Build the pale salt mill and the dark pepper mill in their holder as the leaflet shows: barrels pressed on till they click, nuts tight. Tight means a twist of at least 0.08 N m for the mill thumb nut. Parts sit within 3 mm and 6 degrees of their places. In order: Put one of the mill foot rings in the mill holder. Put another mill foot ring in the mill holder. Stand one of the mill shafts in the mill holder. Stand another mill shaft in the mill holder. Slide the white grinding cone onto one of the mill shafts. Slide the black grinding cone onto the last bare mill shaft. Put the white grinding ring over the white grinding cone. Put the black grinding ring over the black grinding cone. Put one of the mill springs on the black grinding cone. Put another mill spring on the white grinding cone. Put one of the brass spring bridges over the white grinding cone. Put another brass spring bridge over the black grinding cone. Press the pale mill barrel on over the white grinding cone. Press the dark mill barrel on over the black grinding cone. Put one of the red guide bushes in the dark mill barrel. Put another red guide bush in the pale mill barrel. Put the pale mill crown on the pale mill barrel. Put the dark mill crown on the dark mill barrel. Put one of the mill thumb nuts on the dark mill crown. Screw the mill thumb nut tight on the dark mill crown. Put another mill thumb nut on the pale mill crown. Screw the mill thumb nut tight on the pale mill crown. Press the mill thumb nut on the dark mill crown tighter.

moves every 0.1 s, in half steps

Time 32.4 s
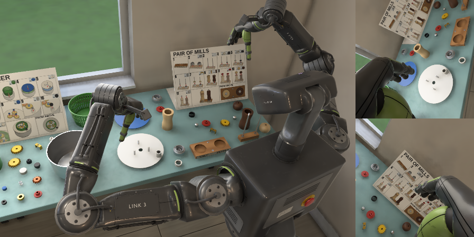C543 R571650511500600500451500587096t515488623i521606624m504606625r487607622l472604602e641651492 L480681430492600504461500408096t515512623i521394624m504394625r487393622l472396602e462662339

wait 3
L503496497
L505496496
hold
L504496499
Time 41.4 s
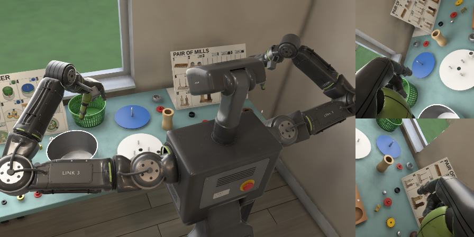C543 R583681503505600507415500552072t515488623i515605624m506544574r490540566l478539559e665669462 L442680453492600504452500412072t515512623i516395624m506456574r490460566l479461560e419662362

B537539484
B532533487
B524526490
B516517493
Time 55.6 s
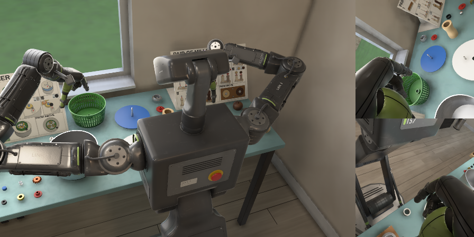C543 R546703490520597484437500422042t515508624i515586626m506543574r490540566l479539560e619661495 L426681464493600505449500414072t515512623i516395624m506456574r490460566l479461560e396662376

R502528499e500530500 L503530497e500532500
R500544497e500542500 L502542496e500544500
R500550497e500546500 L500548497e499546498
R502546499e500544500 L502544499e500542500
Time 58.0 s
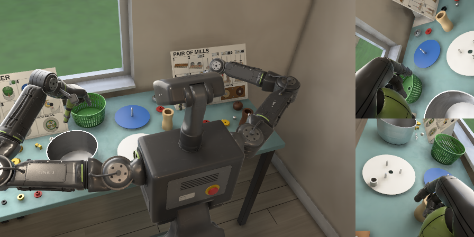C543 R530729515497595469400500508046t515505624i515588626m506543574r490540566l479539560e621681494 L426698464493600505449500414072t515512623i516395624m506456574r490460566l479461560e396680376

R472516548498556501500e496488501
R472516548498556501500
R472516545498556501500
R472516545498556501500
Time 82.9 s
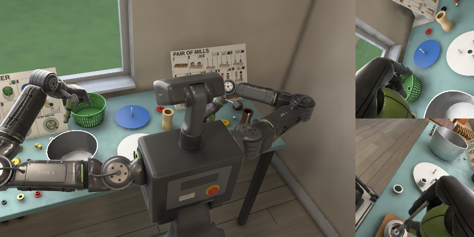C543 R547742491499597477407491464002t515535625i516559626m507545564r490542558l478541553e636693481 L426698463493600505449500414072t515512623i516395624m506456574r490460566l479461560e396680376

Rt500495500i499505500m500499503l501497503
Rm500498505l501498503
Rm500498504r500500502l500500503
Rt500501500i500499500r500500502l500500503
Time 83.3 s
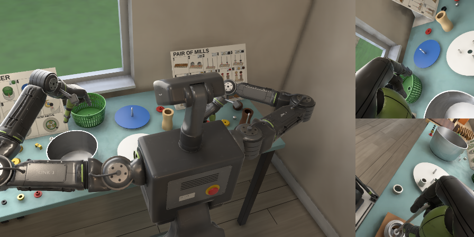C543 R547742491499597477407491464009t515530624i515564626m507542570r490541562l478539557e636693481 L426698463493600505449500414072t515512623i516395624m506456574r490460566l479461560e396680376

Rt500501500m500500502r500500502
Rm500501502r500500502
Rr500500502l501500501
R498498501r500500502
R498496507m499501501
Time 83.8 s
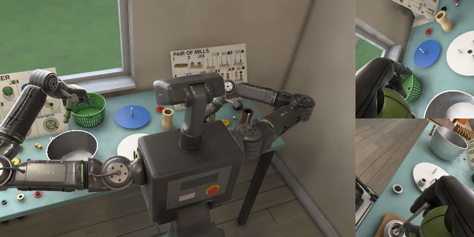C543 R547742491499597477407491464008t515530624i515563626m507542573r490541565l479539559e636693481 L426698463493600505449500414072t515512623i516395624m506456574r490460566l479461560e396680376

R498494520m499501501
R499490534500502500500m500501501
R504488553t500498500i500501500m500501501
R514486571500504500500
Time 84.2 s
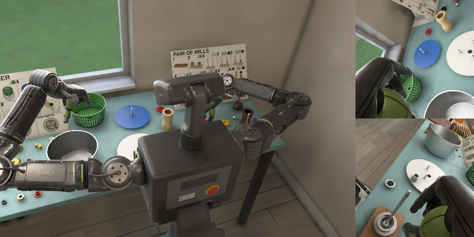C543 R547740498499597477407491464008t515530625i515564626m506543574r490541566l479539559e633693484 L426698463493600505449500414072t515512623i516395624m506456574r490460566l479461560e396680376

R527488581500506500500e487492516
R544490583502508499500e492490509
R563490572502508499500
R581492553500508500500
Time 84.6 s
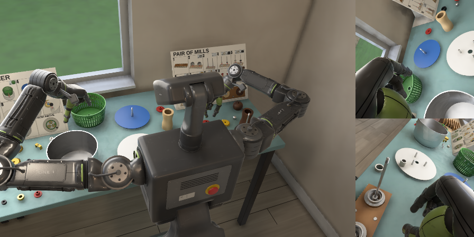C543 R558738518497597477405490470011t515528625i515564626m506544574r490541566l479539559e632692486 L426698464493600505449500414072t515512623i516395624m506456574r490460566l479461560e396680376

R596496530500508500500
R608498513502510499500
R612498502502510499500
R607500496500508500500
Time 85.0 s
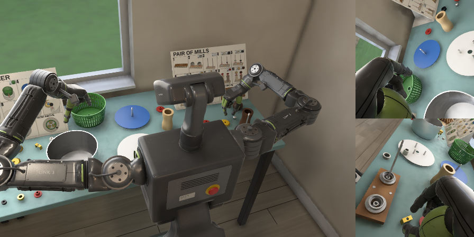C543 R581738521495597478403490477011t515528625i515564626m506544574r490541566l479539559e639692477 L426698463493600505449500414072t515512623i516395624m506456574r490460566l479461560e396680376

R593500494500506500500
R573502492500504497500
R551504493
R529504492499502498500
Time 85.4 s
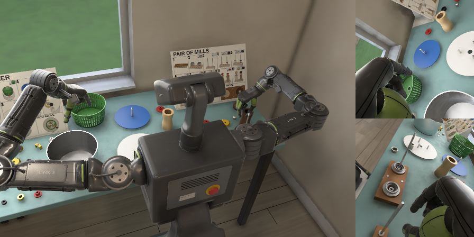C543 R595739520495597478402491480011t515528625i515564626m506544574r490541566l479539559e644692470 L426698463492600505449500414072t515512623i516395624m506456574r490460566l479461560e396680376

R512502493
R502500496500500500500
hold
hold
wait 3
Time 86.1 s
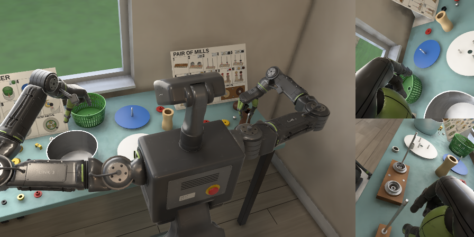C543 R596739519495597478402491480011t515528625i515564626m506544574r490541566l479539559e645692468 L426698463492600505449500414072t515512623i516395624m506456574r490460566l479461560e396680376

hold
R501510486
R505520475
R507516471
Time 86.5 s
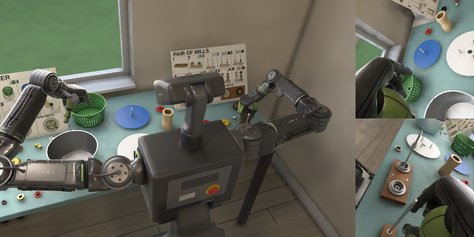C543 R597742516495597478402491480011t515528625i515564626m506544574r490541566l479539559e646692466 L426698464492600505449500414072t515512623i516395624m506456574r490460566l479461560e396680376

R505506475
R503500485
hold
hold
hold
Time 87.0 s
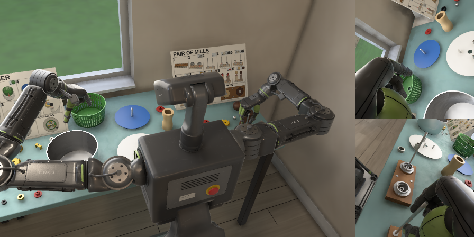C543 R598743514495597478402491480011t515528625i515564626m506544574r490541566l479539559e647691463 L426698463492600505449500414072t515512623i516395624m506456574r490460566l479461560e396680376

Rt500506500i500494500
R499498498
Rt500506500i501494500
Rt500505500i501494500
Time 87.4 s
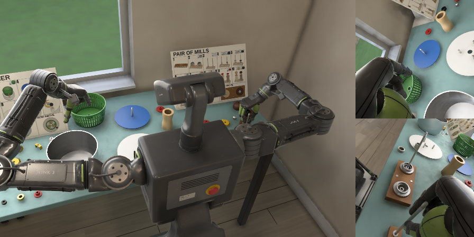C543 R598743514495597478402491480002t515534625i516558626m506544574r490541566l479539559e647691463 L426698463492600505449500414072t515512623i516395624m506456574r490460566l479461560e396680376

Rt500505500i501494500
Rt500505500i501494500
hold
Rt500504498i501494498
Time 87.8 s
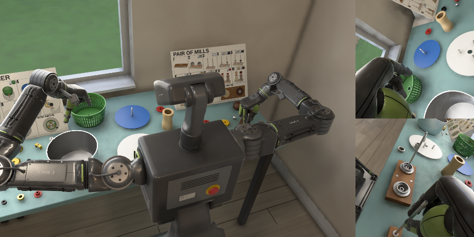C543 R598743514495597478402491480000t515537625i517555627m506544574r490541566l479539559e647691463 L426698463492600505449500414072t515512623i516395624m506456574r490460566l479461560e396680376

Rt500507497i501491496m500500497r500500497l500500497
hold
Rt501510497i501491497m500500497r500500497
Rm500500497r500500497l501501498
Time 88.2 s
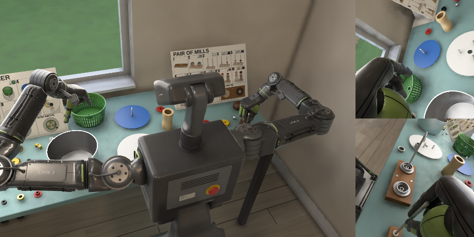C543 R598743514495597478402491480000t515538624i516554626m506544571r490541563l478539557e647691463 L426698463492600505449500414072t515512623i516395624m506456574r490460566l479461560e396680376

Rt501508498i501492498m500500497l501501498
Rt501506499i501493498m500500497r500500497l501501498
Rr500501498l500500499
R500496500i501494498r500501499
R500492500r500501500
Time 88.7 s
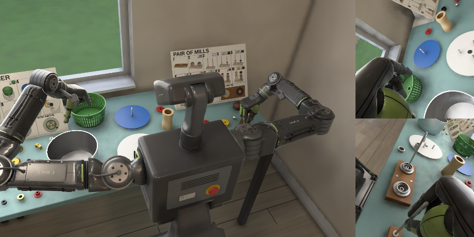C543 R598743514495597478402491480000t515537625i516554626m506544568r490541560l479540554e647691463 L426698463492600505449500414072t515512623i516395624m506456574r490460566l479461560e396680376

R496486498
R493478495
R478474489
R457472478
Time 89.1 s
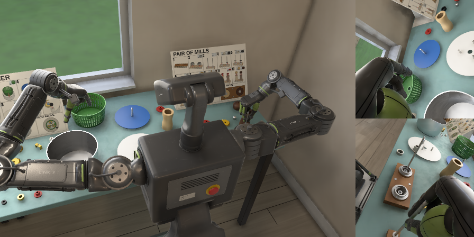C543 R596739513495597478402491480000t515537625i516554626m506544568r490541560l479540554e647691463 L426698463492600505449500414072t515512623i516395624m506456574r490460566l479461560e396680376

R432474467
R412476458
R406480457
R417486461
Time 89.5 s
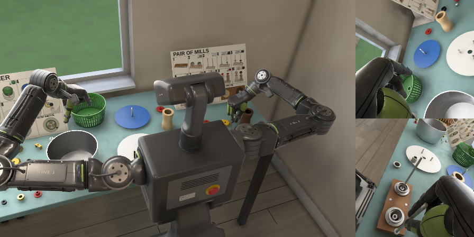C543 R579734504496597478402491480000t515537625i516554626m506544568r490542560l479540554e647691463 L426698463492600505449500414072t515512623i516395624m506456574r490460566l479461560e396680376

R440494471t502507498i501493498
R465500482t502508498i501492498
R484502493i501493498m500500499
Rt501506498
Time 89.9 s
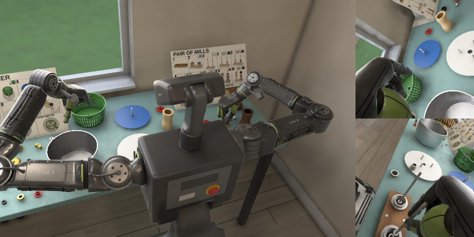C543 R570734500496597478402491480000t515537625i516554626m506544567r490542560l479540554e646691465 L426698463492600505449500414072t515512623i516395624m506456574r490460566l479461560e396680376

Ri501494498m501500500
Rm500500501
hold
R499502498500500497500
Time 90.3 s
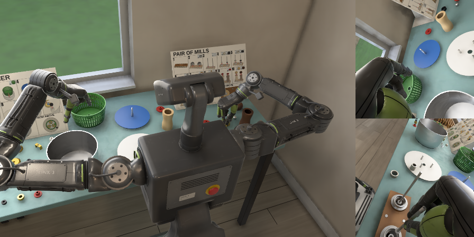C543 R570734500495597478402491480000t515535625i517551625m506544568r490542560l479540554e646691465 L426698463492600505449500414072t515512623i516395624m506456574r490460566l479461560e396680376

R496504498498500491500
R493506501496500485500
R491506502497500484500
R493508501498500488500
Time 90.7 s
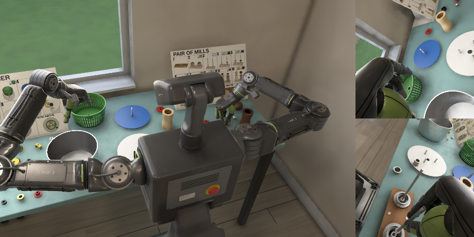C543 R569735500504597476402499481000t515535625i517551625m506544568r490542560l479540554e644692469 L426698463492600505449500414072t515512623i516395624m506456574r490460566l479461560e396680376

R499510498
R500510497
hold
R502500499
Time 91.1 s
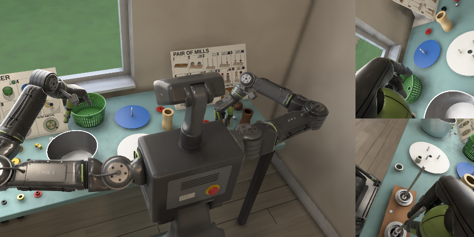C543 R568737500506597476402502480000t515535625i517551625m506544568r490542560l479540554e644692470 L426698463492600505449500414072t515512623i516395624m506456574r490460566l479461560e396680376

hold
hold
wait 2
R500500500
R500502500
